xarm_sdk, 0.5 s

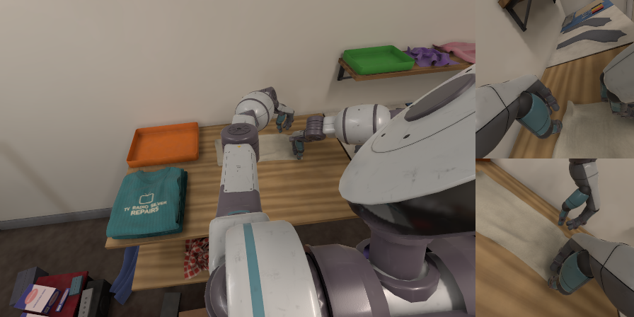R 818 -101 803, -8 -1 -100, 100 3 -8, 14, tips 21 41 153, 29 76 155, 6 75 154. L 989 -63 838, 0 1 -100, -55 83 1, 22, tips 21 -37 153, 30 -79 155, 6 -79 154. Base. Camera -30 212 1660, 71 -1 -71, -8 -99 -6
right.set_servo_cartesian([818.0, -101.2, 802.6, -175.3, 0.5, 92.0])
right.set_gripper_position(101)
right.move_thumb(21.3, 40.9, 153.2)
right.move_index(29.3, 75.8, 154.7)
right.move_middle(5.7, 75.2, 154.2)
left.set_servo_cartesian([988.7, -63.4, 837.6, 179.4, 0.2, -146.6])
left.set_gripper_position(157)
left.move_thumb(21.2, -36.8, 153.1)
left.move_index(30.2, -79.1, 154.7)
left.move_middle(5.8, -79.2, 154.3)
base.move(0.0, 0.0, 0.0)

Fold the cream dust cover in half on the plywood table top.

right.set_servo_cartesian([815.6, -101.5, 802.3, -175.2, 0.5, 92.0])
right.set_gripper_position(95)
right.move_thumb(20.9, 41.3, 152.9)
right.move_index(30.1, 74.1, 154.0)
right.move_middle(5.7, 75.3, 154.2)
left.set_servo_cartesian([988.0, -64.5, 835.2, 179.0, 0.4, -146.9])
left.move_thumb(21.1, -36.9, 153.2)
left.move_index(29.3, -79.5, 155.3)
left.move_middle(5.8, -78.6, 154.5)
base.move(0.0, -0.1, 0.0)
